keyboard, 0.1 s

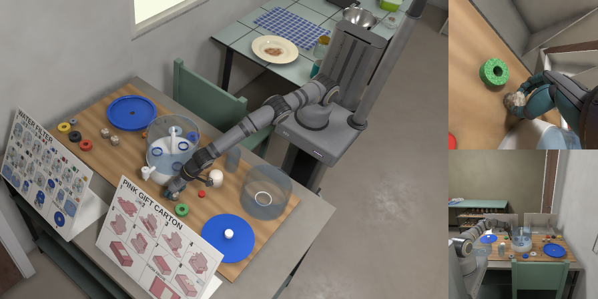R -45 1275 869, -9 97 23, -81 7 -59, 27, tips 13 17 104, 20 57 105, 6 57 105. Base. Camera 1317, 9 75 66, 99 -11 0

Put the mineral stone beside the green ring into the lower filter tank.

> r10 w1 x15 thumb 0 1 0
